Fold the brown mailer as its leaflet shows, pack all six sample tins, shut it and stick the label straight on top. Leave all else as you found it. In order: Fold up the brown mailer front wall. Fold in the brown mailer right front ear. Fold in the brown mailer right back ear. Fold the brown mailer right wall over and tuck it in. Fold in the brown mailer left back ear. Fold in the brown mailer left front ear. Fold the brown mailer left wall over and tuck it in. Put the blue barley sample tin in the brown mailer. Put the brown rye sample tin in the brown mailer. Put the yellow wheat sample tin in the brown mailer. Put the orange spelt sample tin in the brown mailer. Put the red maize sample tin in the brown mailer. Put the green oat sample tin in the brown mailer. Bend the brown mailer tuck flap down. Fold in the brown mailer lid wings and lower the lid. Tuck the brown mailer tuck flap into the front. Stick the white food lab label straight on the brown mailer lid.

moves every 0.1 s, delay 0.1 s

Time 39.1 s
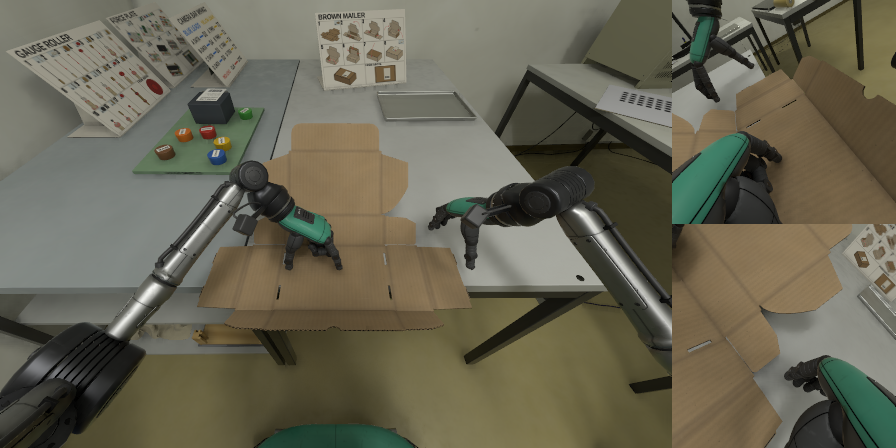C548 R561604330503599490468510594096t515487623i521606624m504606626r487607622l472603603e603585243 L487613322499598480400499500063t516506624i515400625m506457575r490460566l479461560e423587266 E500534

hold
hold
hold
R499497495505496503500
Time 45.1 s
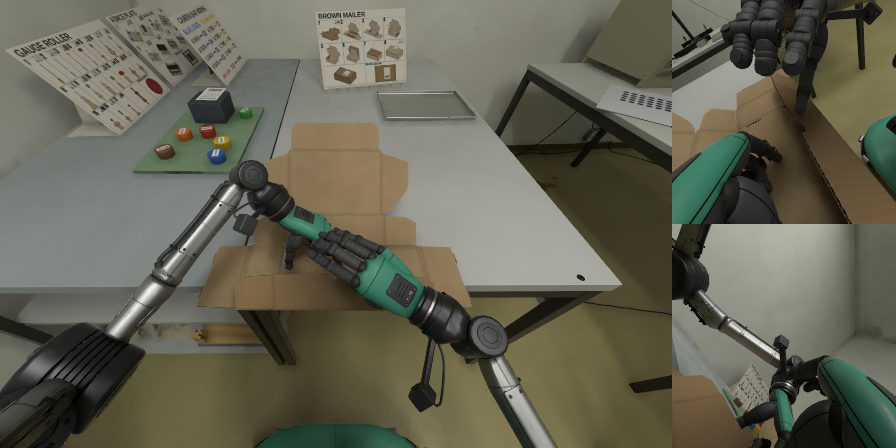C548 R501592307436547561444417506096t514494625i521606624m504606626r487607622l472603603e576600202 L487613322499598480400499500063t515506624i515400625m506457575r490460566l479461560e423587266 E500534

Rt495493498
Rt494490497
Rt494489496 Li501505502
Rt493488496
R502505505t493486495 Li502505502
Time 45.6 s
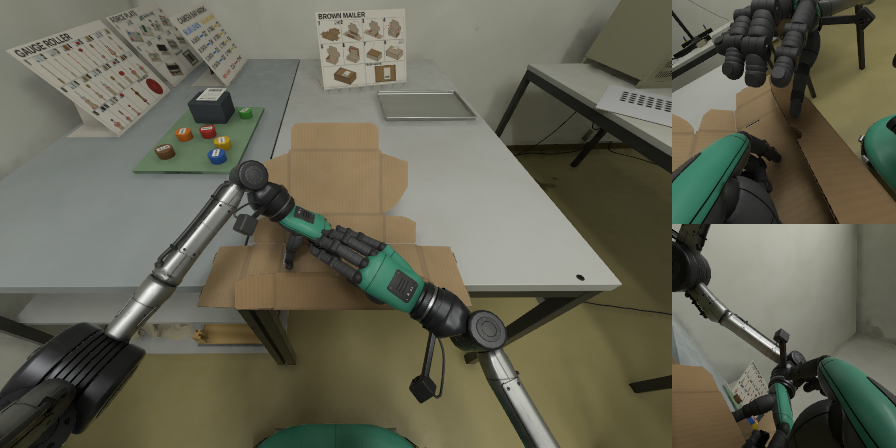C548 R502593308437548561443418506095t516496625i521606624m504606626r487607622l472603603e576600203 L488613322499598480400499500063t514506624i514400625m506457575r490460566l479461560e423587267 E500534

R505510507t493485494
R509516510t493484494
R511522512t493482493 Lt494492501
R510525513t491477491 Li502504500
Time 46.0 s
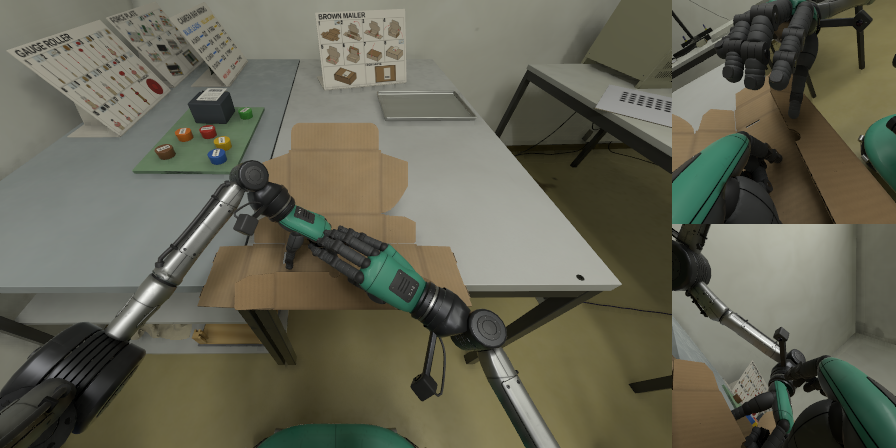C548 R503594309437547561444417505092t517499626i521606624m504606626r487607622l472603603e575600204 L488613322499598480400499500062t514506624i515401626m506457575r490460566l479461560e423587267 E500534

R507521511t492471490 Li502504500
Rt495468488 Lt498493501i502503500
Rt496465486 Li502501499
Rt496462485 Lt499492501i502499498
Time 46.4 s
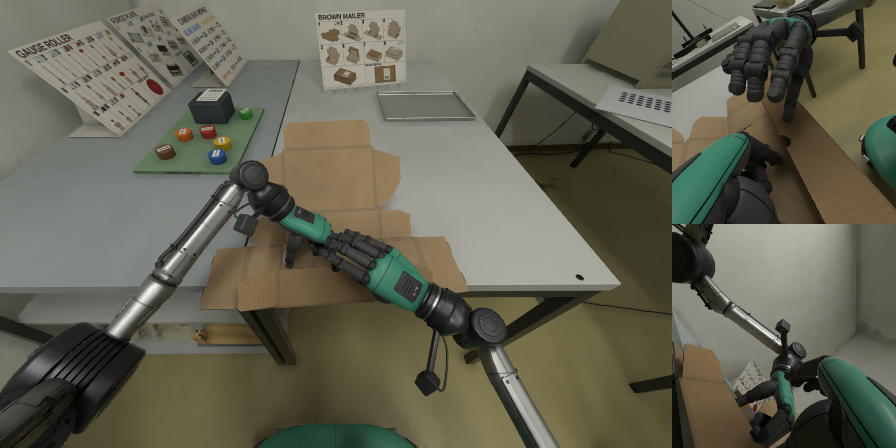C548 R506598311437547562443418505087t513503626i521606624m504606626r487607622l472603603e575601204 L487613322499598480400499500061t511506624i515404626m506457575r490460566l479461560e423587267 E500534

Rt497460483 Lt500492501i502497497
Rt498460483 Li502496497
Rt499460483 Lt502493501i501496498
Rt499460482 Lt502493502i500497500
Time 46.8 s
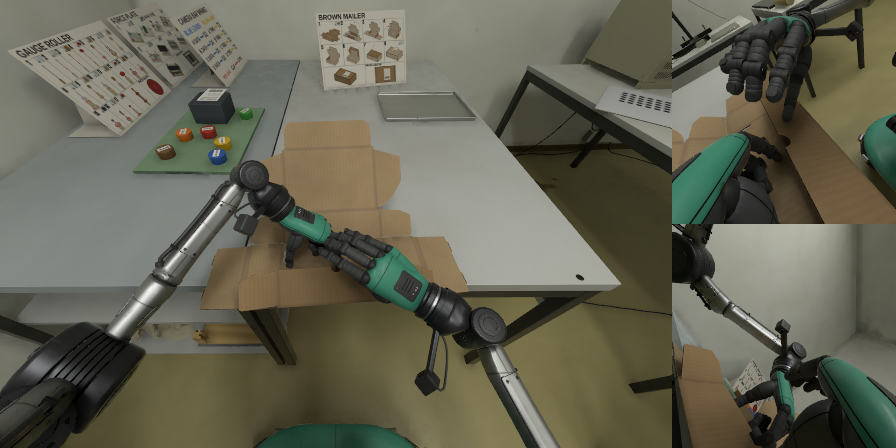C548 R506597311437547562443418505090t513501626i521606624m504606626r487607622l472603603e575601204 L487613322498598480400498500062t511505624i516401624m506457575r490460566l479461560e423587267 E500534

Rt499460482 Lt503493502
Rt498460482 Lt504493502i499500501
Rt498459481
Rt500459480 Lt505494501i499501501
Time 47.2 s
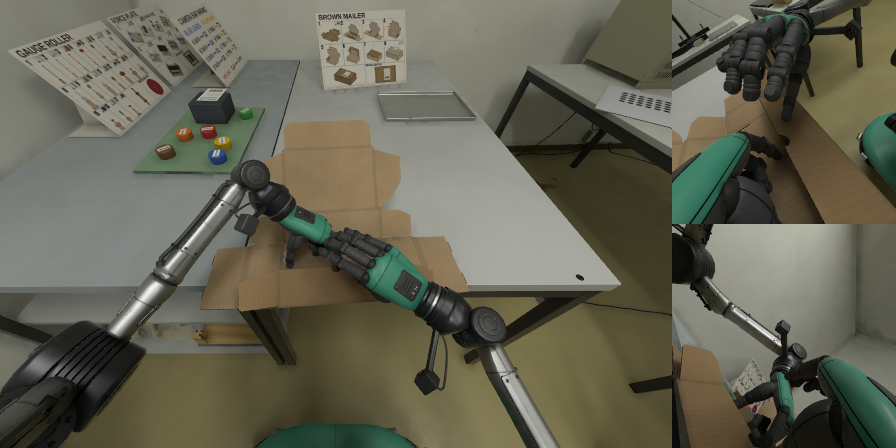C548 R505597311437547562444418505091t514500626i521606624m504606626r487607622l472603603e575601205 L487613322498598481400498501062t512505624i517398624m506457575r490460566l479461560e423587267 E500534

R499507504499498500500t501458480 Li498501501
R491488498498493501500 Lt506495501i498502501
R489478486497491504500t502466482
R498480468497492507500t501486491 Lt506494502
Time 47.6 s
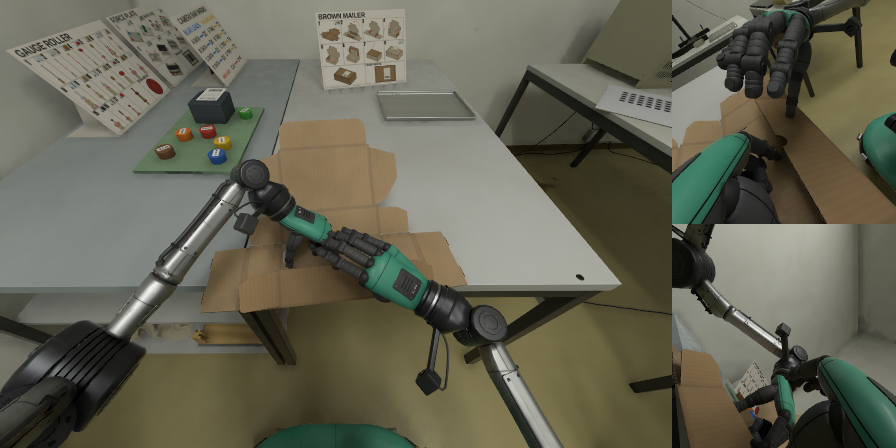C548 R504595310435548559443418504096t515473616i521606624m504606626r487607622l472603603e577600205 L487613322498598480400498501063t513506624i515399625m506457575r490460566l479461560e423587267 E500534

R514493459496494508500t499492495 Lt505493502i498502501
R532505463496495506500t499508505 Lt504492502
R545512476495494503500t499515508 Li498503500
R552514491494490499500t499517508e527486498
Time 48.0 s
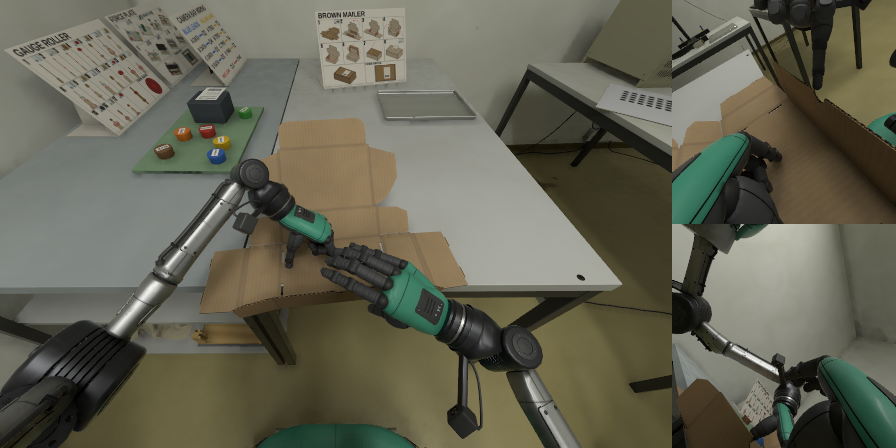C549 R508590295426545550450413504096t516470615i521606624m504606626r487607622l472603603e579595193 L487613322498598480400498501063t514506624i515400625m506457575r490460566l479461560e423587267 E500534

R555513502493487496500e536490519 Li499502500
R556512509492485494500e539492530 Lt506493501
R547509509493487495500e532493529 Li499501499
R526504506 Li499501499
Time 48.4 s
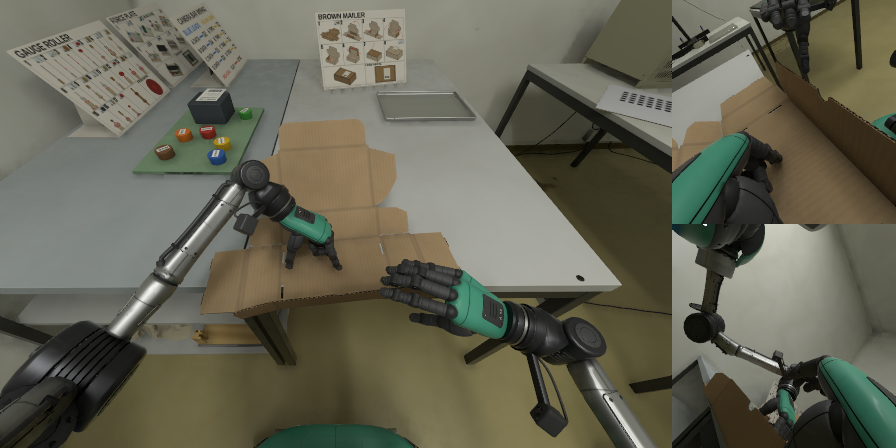C548 R530596293421552533446416503096t515487623i521606624m504606626r487607622l472603603e592591197 L487613322498598480400499501062t514507624i515401626m506457575r490460566l479461560e423587267 E500534

Li499501498
R500501501 Li499499498
Li499498497
R501499506500499499500 Lt506492502
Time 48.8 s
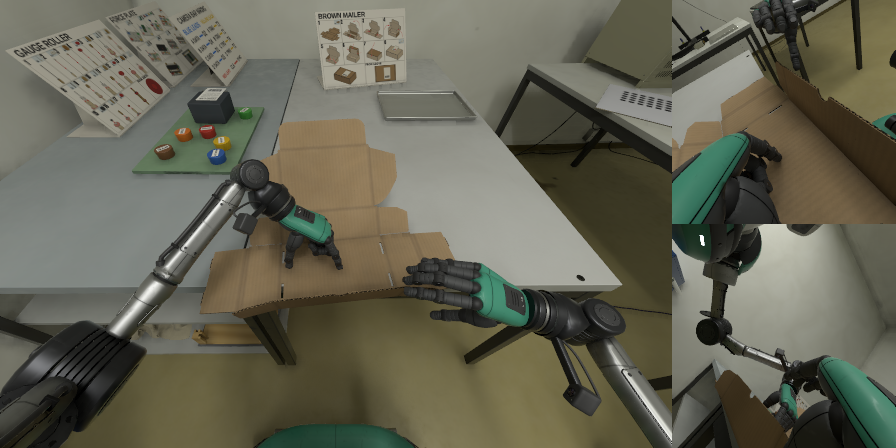C548 R537596294420554527444417502096t515487623i521606624m504606626r487607622l472603603e596590202 L487613322499598480400499501063t514507624i515400624m506457575r490460566l479461560e423587267 E500534

R504494516500497499500 L499513498499499500500i499500500
R504491527500497500500 L499513498499499500500t506491502
R499491535500498500500 Li498501502
R492494538500497500500 L499513498498499500500i498502502
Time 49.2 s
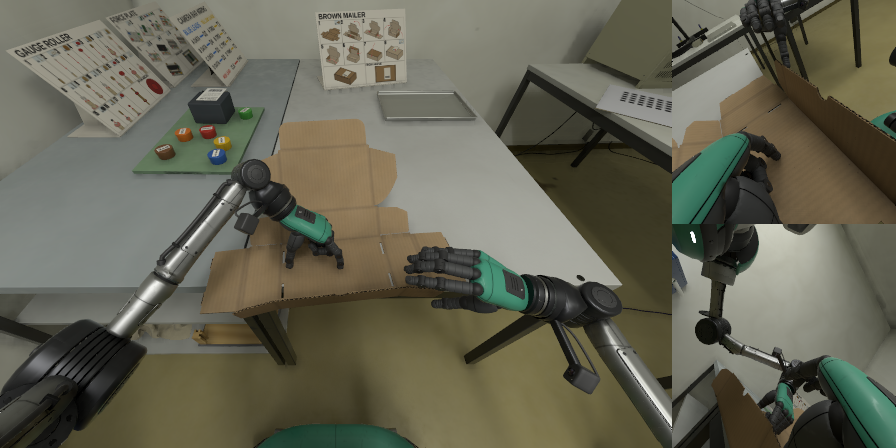C548 R538594300420555525444417500096t515487623i521606624m504606626r487607622l472603603e598591209 L487613322497598481400498502063t515505624i515398623m506457575r490460566l479461560e423587267 E500534

R485497537500495501500t500501500e498505547
R477498532500491502500 Lt506492502i499503501
R469498522501487502500
R464499510501484503500t499502501
